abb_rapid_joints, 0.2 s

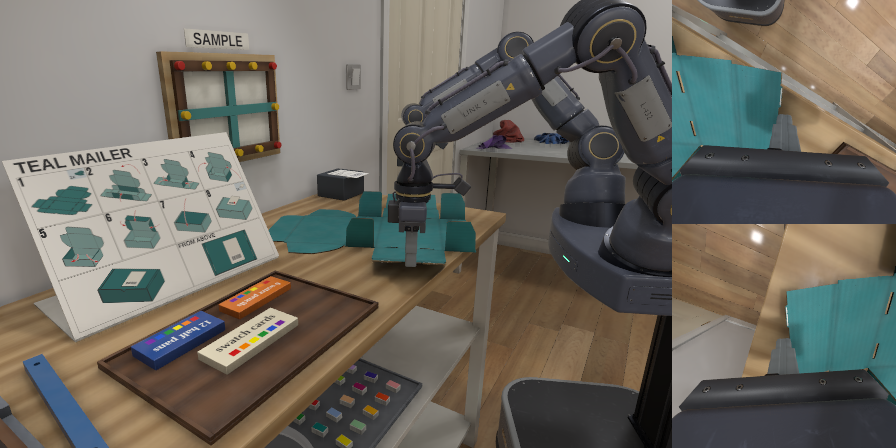R joints 1 38 -3 83 -22 59 7, 537 -265 41, 0 -1 -100, -1 100 -1, 0. L joints 2 37 -3 85 -22 58 8, 527 274 42, 0 1 -100, -2 100 1, 0. Torso joints 448. Base. Camera 520 1066 380, 18 -93 -32, -98 -18 -2
T_ROB_R: MoveAbsJ [1.2,38.3,-3.1,83.2,-22.0,59.0,7.2], vmax, fine, tool0;
T_ROB_R: g_MoveTo 0.0;
T_ROB_L: MoveAbsJ [2.3,36.6,-3.2,85.5,-22.2,58.0,7.9], vmax, fine, tool0;
T_ROB_L: g_MoveTo 0.0;
Set_torso [447.7];
Set_base [0.0,0.0,0.0];

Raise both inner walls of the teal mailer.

T_ROB_R: MoveAbsJ [-0.5,37.1,-2.5,82.6,-21.3,61.4,8.0], vmax, fine, tool0;
T_ROB_R: g_MoveTo 0.3;
T_ROB_L: MoveAbsJ [0.5,35.4,-2.7,84.8,-21.5,60.4,9.1], vmax, fine, tool0;
Set_base [0.1,0.0,0.0];
